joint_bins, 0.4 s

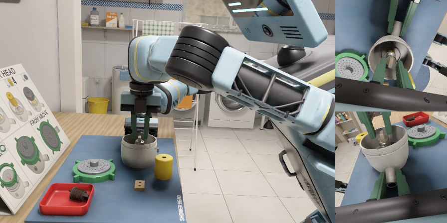R joints -65 135 80 91 154 -47 94, 533 -79 878, -10 90 -42, 99 11 -1, 21. L joints 145 6 -108 81 -64 80 -16, 524 -11 948, 0 0 -100, -99 -10 0, 22. Torso joints 345. Base. Camera 403 846 1254, 5 -96 -26, -100 -7 6

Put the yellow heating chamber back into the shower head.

128 128 128 128 128 128 128 0 142 157 131 177 128 126 146 138 128 128 128 128
